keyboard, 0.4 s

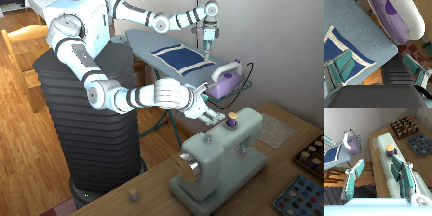R 149 469 621, 60 60 54, 40 36 -84, 71. L 226 557 1184, 0 100 0, -15 0 -99, 120. Camera 819, 0 60 80, 100 0 0

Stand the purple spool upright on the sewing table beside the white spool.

R> d52 r5 s3 k19 q4 j2 x13
